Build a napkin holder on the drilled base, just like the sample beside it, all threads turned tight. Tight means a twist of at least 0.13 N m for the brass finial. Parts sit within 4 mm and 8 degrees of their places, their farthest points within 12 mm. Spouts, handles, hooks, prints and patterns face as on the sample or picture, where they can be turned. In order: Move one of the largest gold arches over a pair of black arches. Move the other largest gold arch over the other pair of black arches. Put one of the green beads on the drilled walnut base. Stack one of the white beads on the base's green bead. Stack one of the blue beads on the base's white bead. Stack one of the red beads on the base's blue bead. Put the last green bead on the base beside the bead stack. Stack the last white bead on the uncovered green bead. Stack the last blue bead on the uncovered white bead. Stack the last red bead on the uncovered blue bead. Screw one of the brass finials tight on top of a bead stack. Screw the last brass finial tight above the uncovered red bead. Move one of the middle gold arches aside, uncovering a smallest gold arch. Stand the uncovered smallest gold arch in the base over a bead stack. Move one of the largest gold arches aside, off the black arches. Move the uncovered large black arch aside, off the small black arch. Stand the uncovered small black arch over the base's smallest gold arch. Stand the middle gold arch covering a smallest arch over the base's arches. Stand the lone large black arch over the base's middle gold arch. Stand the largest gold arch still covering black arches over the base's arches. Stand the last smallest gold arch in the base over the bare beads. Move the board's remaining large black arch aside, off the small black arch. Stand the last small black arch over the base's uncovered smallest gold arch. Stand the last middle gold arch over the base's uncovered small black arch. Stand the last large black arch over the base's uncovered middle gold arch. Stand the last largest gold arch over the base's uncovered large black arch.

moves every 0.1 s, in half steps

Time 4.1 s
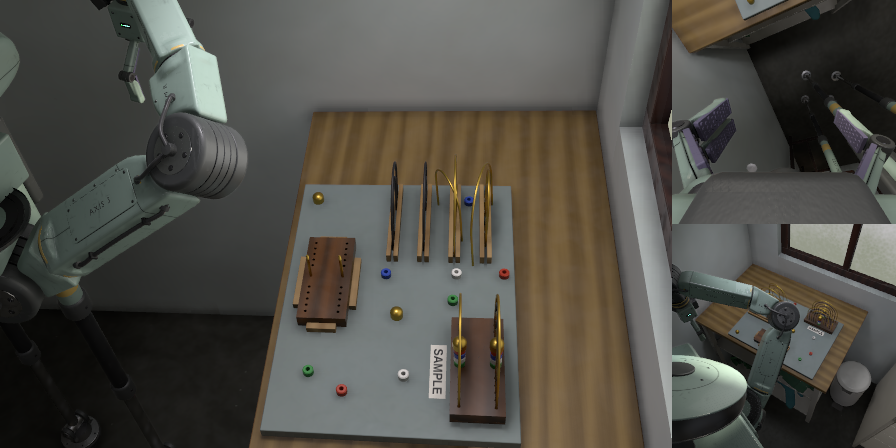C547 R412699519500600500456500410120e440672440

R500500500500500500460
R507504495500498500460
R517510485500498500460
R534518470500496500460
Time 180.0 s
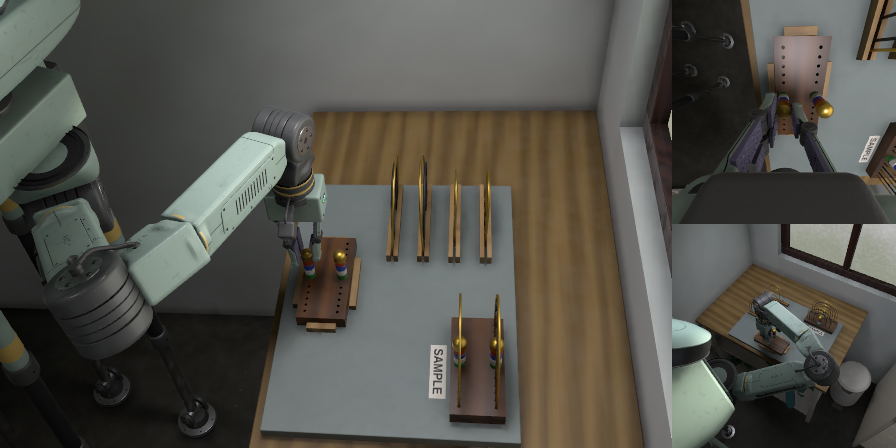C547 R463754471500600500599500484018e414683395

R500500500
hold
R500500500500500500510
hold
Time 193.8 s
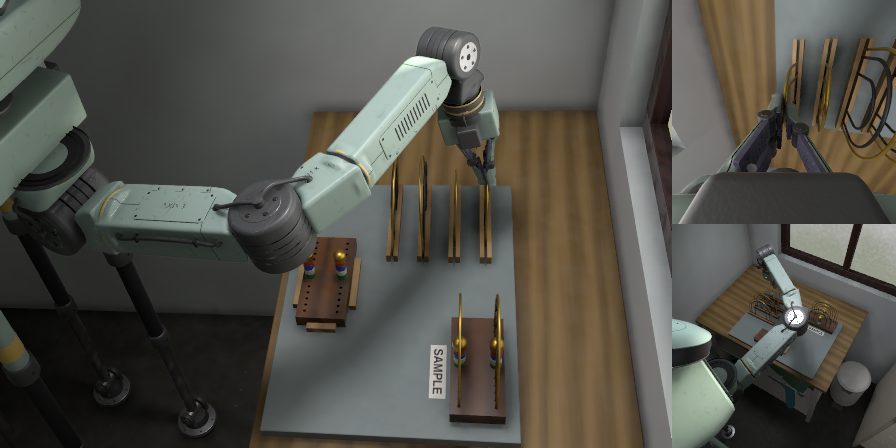C547 R537745497524597497404524511002e459700435

R500486500
R498472498
R493454495500496500500
R487442485498488500500
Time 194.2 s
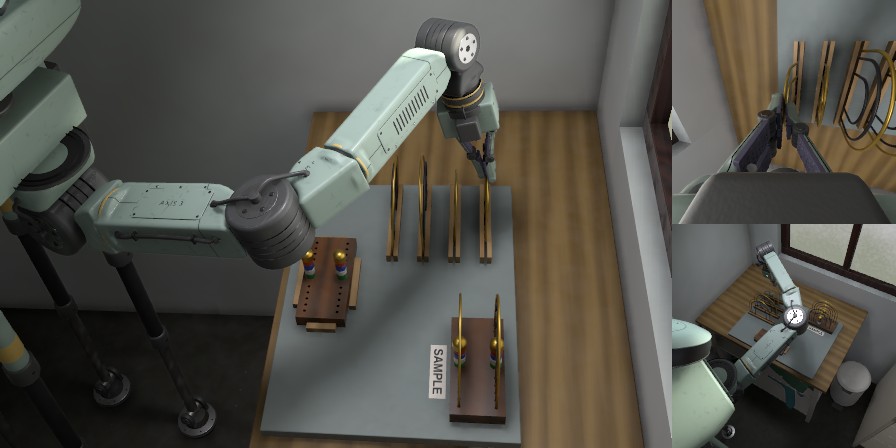C547 R536739496524597497404524510002e458698435

R480444464494476501500
R475456440492468500500e474488454
R478478424496478501500
R481498417500496502500
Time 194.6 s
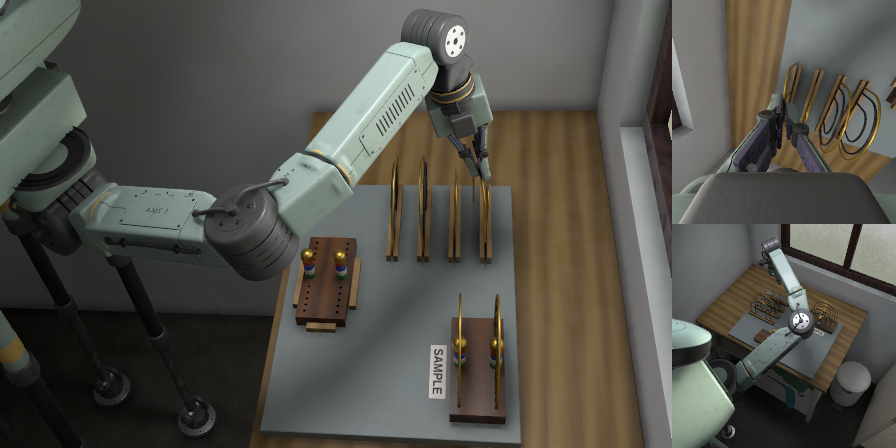C547 R531730484525597497403525491002e453695426

R477516430504514501500
R467526447506526499500
R460532466506524499500
R461534480504514501500
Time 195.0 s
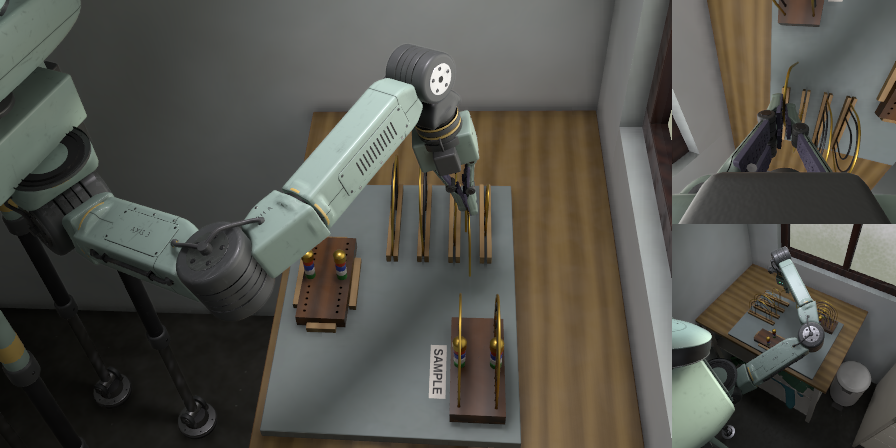C547 R526734473525597498403525504002e445698414

R477528494502506502500
R492518498
R500510500
hold
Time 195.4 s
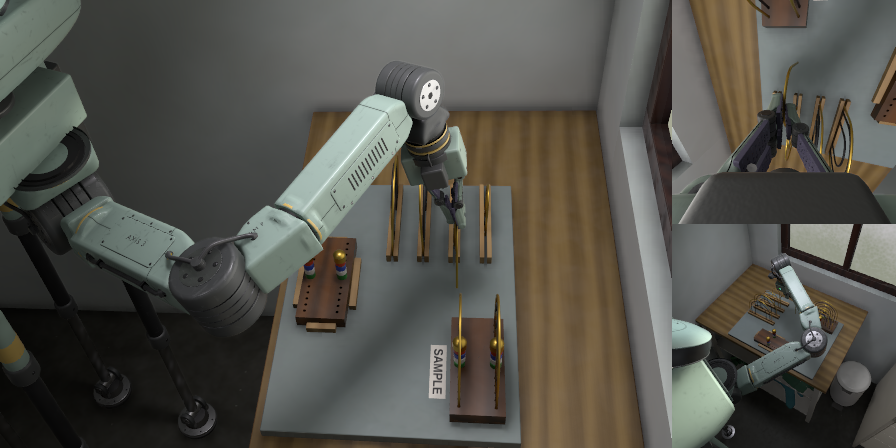C547 R522739471524597498403524509002e444700411

hold
hold
R496500499500504500500
R493502497500506500500
R493504497
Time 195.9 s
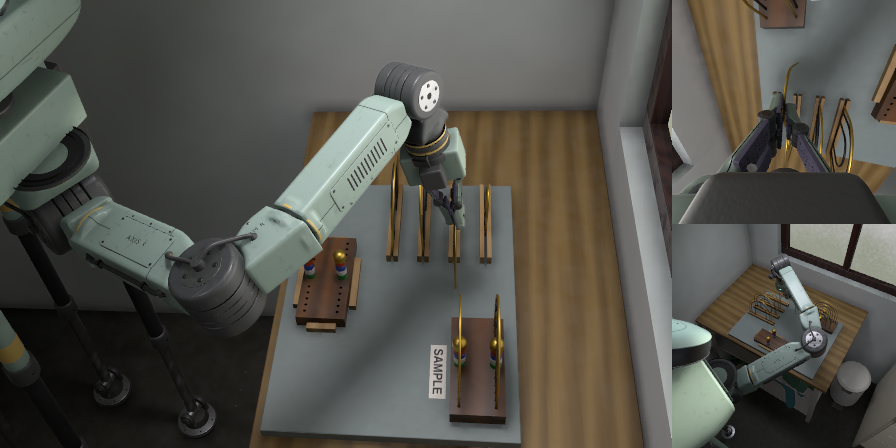C547 R521739471524597497404524510002e443700411

R496504497
R498506500
R500506500
R500508500
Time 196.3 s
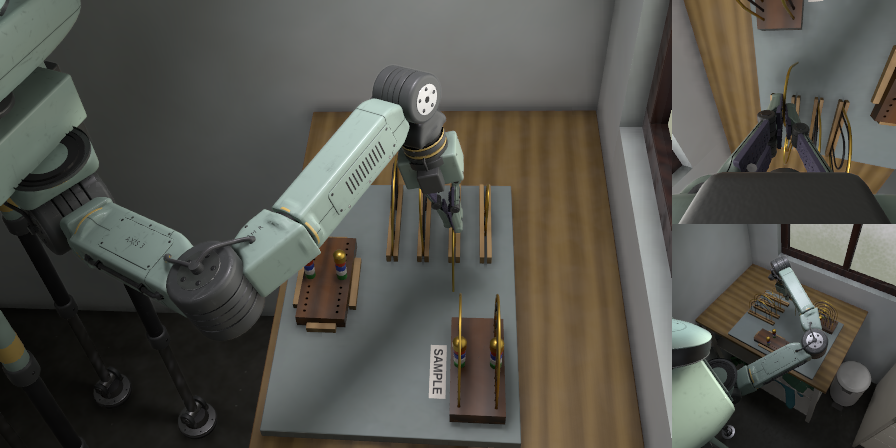C547 R520741471524597497404524511002e443700410

R500508500
R500506500
hold
hold
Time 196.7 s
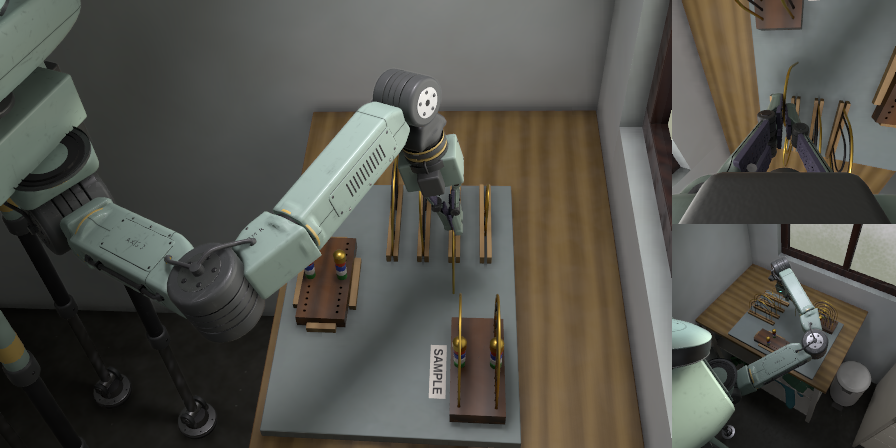C547 R520742471524597497404524511002e443701410

hold
R500506500
R500512500
R500514500
R500512500500500500518
